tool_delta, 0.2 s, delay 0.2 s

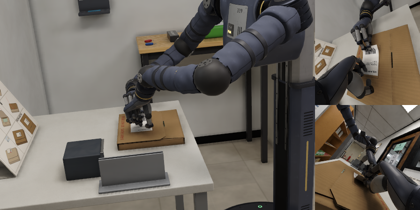R -112 568 1488, 7 64 -77, 2 -77 -64, 0, tips 14 43 123, 22 52 125, 5 53 124, -10 42 56, -22 42 51. L -97 577 1383, 7 99 -10, 62 -12 -78, 13, tips 17 -27 106, 17 -67 107, 6 -43 74, -10 -40 66, -22 -39 59. Camera 616, -3 34 94, 100 9 0

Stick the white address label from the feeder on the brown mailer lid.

R500501500500500500500t501517493i498486494m500489493r500500500l500500500 L500500507500500500499t500500500i500500501m500500500r500500500l500500500
